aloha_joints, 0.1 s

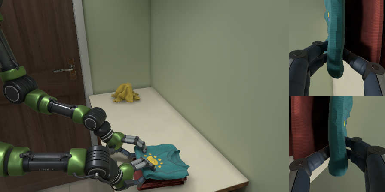R joints 10 -7 89 18 -55 -36, 579 -220 75, 90 30 -32, 30 11 95, 3, tips 0 -8 143, 12 13 146, -12 13 146. L joints -34 7 73 -3 -48 6, 590 -105 75, 83 -46 -32, -28 15 -95, 4, tips 0 9 143, 12 -12 146, -12 -12 146. Torso joints 737. Base. Camera 371 -824 649, 28 87 -40, 95 -32 -2
[-0.595, 0.126, 1.268, -0.057, -0.845, 0.110, 0.03, 0.000, 0.009, 0.143, 0.012, -0.012, 0.146, -0.012, -0.012, 0.146, 0.182, -0.124, 1.548, 0.308, -0.956, -0.631, 0.03, 0.000, -0.008, 0.143, 0.012, 0.013, 0.146, -0.012, 0.013, 0.146, 0.737, 0.000, 0.000, 0.000]

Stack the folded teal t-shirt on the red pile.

[-0.598, 0.124, 1.275, -0.058, -0.886, 0.111, 0.00, 0.000, 0.001, 0.140, 0.012, -0.003, 0.142, -0.012, -0.003, 0.143, 0.176, -0.128, 1.557, 0.286, -0.985, -0.612, 0.00, 0.000, -0.001, 0.140, 0.012, 0.005, 0.143, -0.012, 0.006, 0.143, 0.737, 0.000, 0.000, 0.000]
